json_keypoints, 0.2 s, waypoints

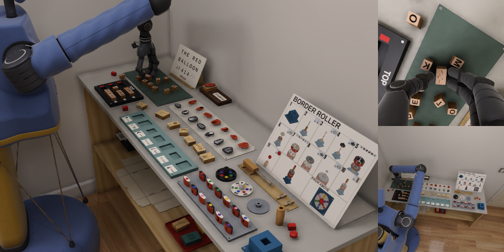R 640 237 31, 0 0 -100, 81 59 0, 30, tips 0 -27 177, 15 25 178, -15 26 178. Base. Camera 147 -1937 1065, 27 81 -52, 95 -32 0
{"arm": {"points": [639.8, 236.3, 150.8, 619.5, 221.9, 30.8, 660.0, 251.2, 30.8], "thumb": [0.0, -27.1, 176.8], "index": [15.2, 25.2, 177.9], "middle": [-15.2, 25.7, 177.9]}, "base": [0.0, 0.0, 0.000]}

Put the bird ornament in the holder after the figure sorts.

{"arm": {"points": [639.8, 236.5, 150.4, 620.2, 222.5, 30.4, 659.5, 251.0, 30.5], "thumb": [0.0, -24.1, 176.8], "index": [15.2, 22.8, 177.8], "middle": [-15.2, 23.2, 177.9]}, "base": [0.0, -0.1, 0.000]}
